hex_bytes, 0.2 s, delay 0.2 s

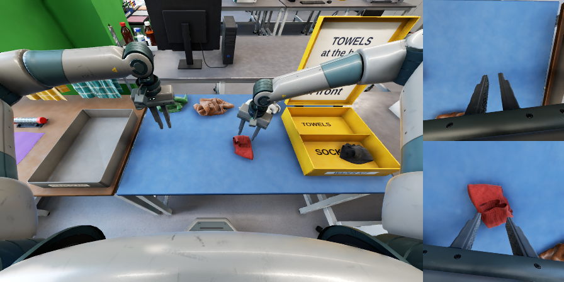R 173 551 429, -1 100 8, -86 -6 51, 56. L -194 442 398, 0 100 0, -99 0 -17, 22. Base. Head 0 54. Camera 654, 0 82 58, 100 0 0

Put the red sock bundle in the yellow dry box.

7DA8118448258566598F6800800800800800800D32800800800800800
